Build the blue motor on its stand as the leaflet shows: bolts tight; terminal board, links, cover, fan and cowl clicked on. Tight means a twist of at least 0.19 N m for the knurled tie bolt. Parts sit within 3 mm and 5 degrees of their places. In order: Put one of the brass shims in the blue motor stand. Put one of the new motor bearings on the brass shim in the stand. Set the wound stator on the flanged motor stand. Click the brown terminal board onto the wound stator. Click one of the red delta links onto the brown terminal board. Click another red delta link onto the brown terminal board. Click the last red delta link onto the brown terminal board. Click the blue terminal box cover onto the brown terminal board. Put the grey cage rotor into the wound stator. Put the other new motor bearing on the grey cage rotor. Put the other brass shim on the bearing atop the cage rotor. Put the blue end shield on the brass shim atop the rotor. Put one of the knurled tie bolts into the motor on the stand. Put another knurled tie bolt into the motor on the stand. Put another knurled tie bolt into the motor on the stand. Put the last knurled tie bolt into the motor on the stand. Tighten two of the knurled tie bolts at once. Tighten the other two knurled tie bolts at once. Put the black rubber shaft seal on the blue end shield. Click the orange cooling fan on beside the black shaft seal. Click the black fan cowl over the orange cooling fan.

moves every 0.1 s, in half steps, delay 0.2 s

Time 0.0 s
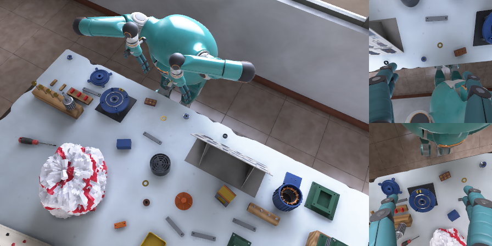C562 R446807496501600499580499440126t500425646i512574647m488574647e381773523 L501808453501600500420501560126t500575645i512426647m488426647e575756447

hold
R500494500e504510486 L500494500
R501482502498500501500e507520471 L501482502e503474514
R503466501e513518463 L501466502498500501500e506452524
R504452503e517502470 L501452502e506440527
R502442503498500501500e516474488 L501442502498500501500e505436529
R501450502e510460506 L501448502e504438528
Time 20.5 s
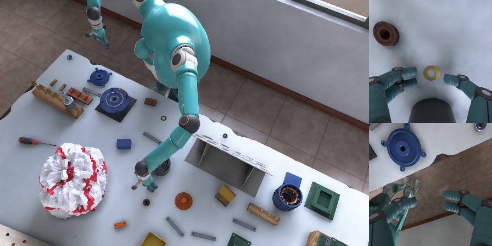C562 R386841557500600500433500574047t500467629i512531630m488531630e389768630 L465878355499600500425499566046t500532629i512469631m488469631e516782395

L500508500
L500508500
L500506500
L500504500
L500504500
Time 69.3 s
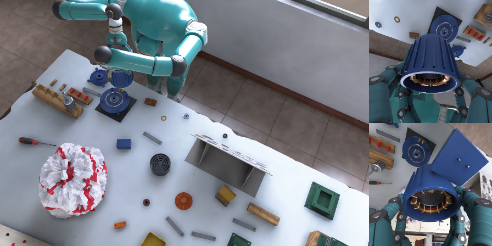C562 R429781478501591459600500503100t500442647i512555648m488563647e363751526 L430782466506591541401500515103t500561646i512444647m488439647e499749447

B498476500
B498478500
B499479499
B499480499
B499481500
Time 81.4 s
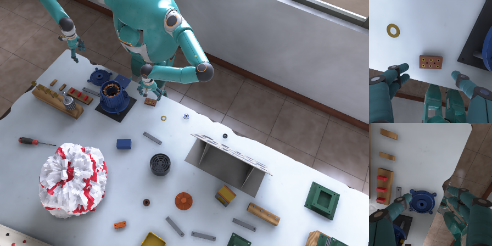C562 R354842536500600499512500599073t500453646i512543647m488544647e314773597 L463861479500600501403500524085t500551646i512449647m488449647e533778463

Rt500499500 L500514500
R500500500500500500500
R500500500
L500500500
hold
L500508500
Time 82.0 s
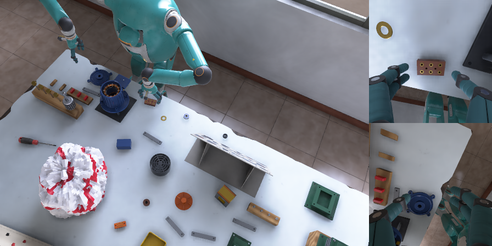C562 R353843536500600500510500600079t500451646i512547647m488547647e313772598 L463868479500600500403500525085t500552646i512449647m488449646e531783462

L499516503500498500500
L499526503
L500532500500498500500
L500528500
L500520500
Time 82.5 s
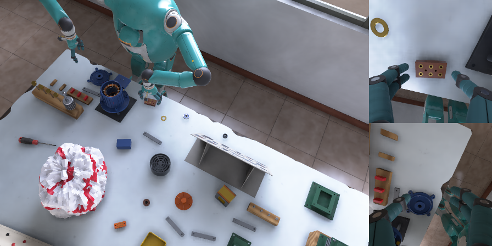C562 R353843536500600500510500600079t500451646i512547647m488547647e313773598 L463872479500600500403500524085t500552646i512449647m488449646e530785461

L500510500
hold
hold
Lt500494500i500504500m500505500
Lt500486500i500512500m500512500
Lt500487500i500512500m500512500
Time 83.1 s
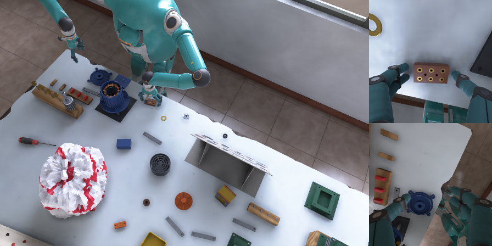C562 R353842536500600500510500600079t500451646i512547647m488547647e313773598 L463876479500600500403500524085t500552646i512449647m488449646e530788461

Lt500492500i500512500m500512500
Lt500509500i500505500m500501500
Lt500502500m500504500
Lt500492499i500506499m500507499
Lt500481498i500515498m500516498
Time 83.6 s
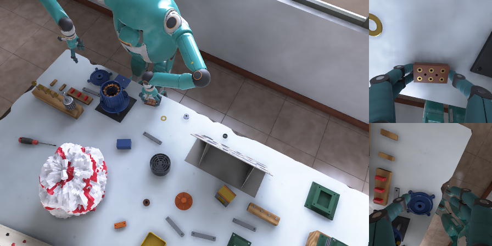C562 R353842536500600500510500600079t500451646i512547647m488547647e313773598 L463876479500600500403500524068t500545646i512461647m488460647e530788461

hold
Lt500482497i500517497m500517497
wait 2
Rt500508495i500492494m500492494 L500490500t500481497m500516498
Rt500512490i500488489m500488489 L500476500
Rt500512488i500487486m500487486 L499456498500502500500
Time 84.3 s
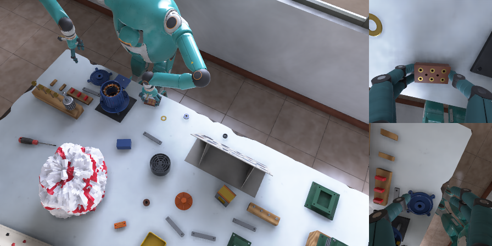C562 R353843536500600500510500600079t500451645i512547647m488547647e313773598 L463876479500600500403500524062t500543646i512464646m488463646e530788462

Rt500512488i500488489m500488489 L500438500500504500500
Rt500509492i500489493m500489493 L498414501502508499500
Ri500491497m500491497 L492396502502510499500e504434503
Ri500497499m500497499 L475392509500510500500e485438497
Rt500503500i500497500m500497500 L459396516500510500500e464452488
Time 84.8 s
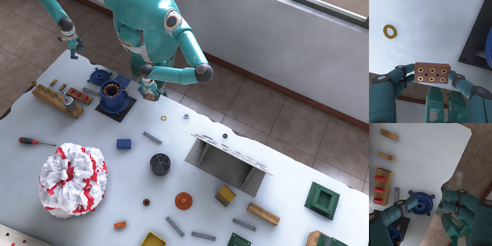C562 R353842536500600500510500600041t500470630i512528631m488528631e313773598 L462859479500600500404500528062t500543646i512464646m488463647e532780462

Rt500505500i500498500m500498500 L440406524502510499500e440464478
Rt500502501i500493498m500493498 L425418530502510499500e415472474
Rt500503500i500499500m500499500 L412428535500510500500e395474476
Rt500505498i500496498m500496498 L405444539502510499500e384480480
Rt500502500i500502501m500502501 L401466539502510499500e376490486
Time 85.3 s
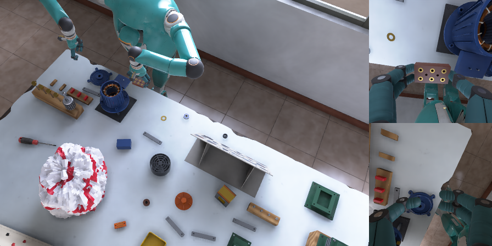C562 R353842536500600500510500600031t500474630i512522630m488522630e314772598 L447832485500600500407500537062t500543646i512464646m488463647e520767458

L402492538500510500500e381502495
L430528527500508500500
L462548514501508502500
Rt500499500 L490550506
L498532501
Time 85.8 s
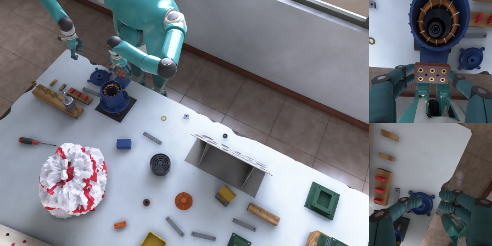C562 R353842536500600500510500600029t500476630i512523631m488523631e314772598 L424830494501600501411501545062t500543646i512464646m488463647e489766456

L500516500
hold
hold
hold
hold
L500504500
